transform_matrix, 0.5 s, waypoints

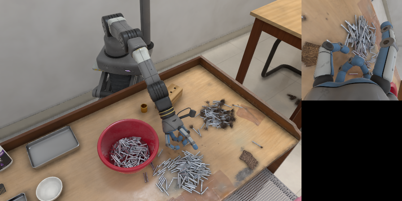R 573 427 32, 51 50 -70, 77 -63 10, 19, tips 0 -17 111, 81 0 119, 0 16 111, 17 0 79. Camera 1070 422 797, -67 -15 -72, -21 98 -1
matrix: 0.389 0.768 0.509 0.573 0.589 -0.632 0.503 0.427 0.709 0.104 -0.698 0.032; gripper: 0.019; thumb: 0.000 -0.017 0.111; index: 0.081 0.000 0.119; middle: 0.000 0.016 0.111; ring: 0.017 0.000 0.079

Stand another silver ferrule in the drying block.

matrix: 0.381 0.762 0.523 0.583 0.574 -0.639 0.513 0.434 0.725 0.105 -0.681 0.009; thumb: 0.000 -0.017 0.112
